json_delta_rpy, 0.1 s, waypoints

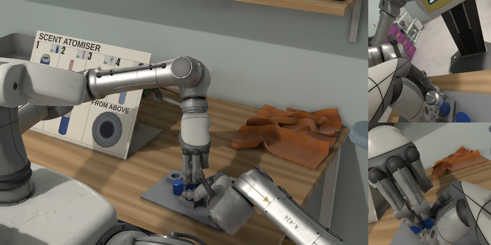R 568 -1 45, 14 85 -51, 99 -16 0, 11, tips 15 30 134, 17 67 135, 7 48 67, -11 46 60. L 568 5 87, 0 0 -100, 82 57 0, 20, tips 16 -32 134, 26 -70 136, 7 -66 134, -11 -46 60. Camera -372 -554 816, 75 46 -47, 52 -86 -1

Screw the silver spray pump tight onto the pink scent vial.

{"right": {"position": {"x": -0.1, "y": 0.1, "z": -0.4}, "rotation": {"roll": -0.1, "pitch": 0.0, "yaw": 0.8}, "grip": 0.12, "thumb": {"thumb_x": 0.0, "thumb_y": -0.9, "thumb_z": 0.0}, "index": {"index_x": 0.0, "index_y": 0.5, "index_z": 0.5}, "middle": {"middle_x": -0.1, "middle_y": -0.2, "middle_z": 0.9}, "ring": {"ring_x": 0.0, "ring_y": -0.8, "ring_z": 0.5}}, "left": {"position": {"x": 0.4, "y": 0.3, "z": -0.6}, "rotation": {"roll": 0.1, "pitch": 0.0, "yaw": -0.3}, "grip": 0.21, "thumb": {"thumb_x": 0.0, "thumb_y": 1.0, "thumb_z": 0.0}, "index": {"index_x": 0.5, "index_y": -0.6, "index_z": 0.0}, "middle": {"middle_x": 0.0, "middle_y": -1.0, "middle_z": 0.0}, "ring": {"ring_x": 0.0, "ring_y": 0.8, "ring_z": 0.7}}}
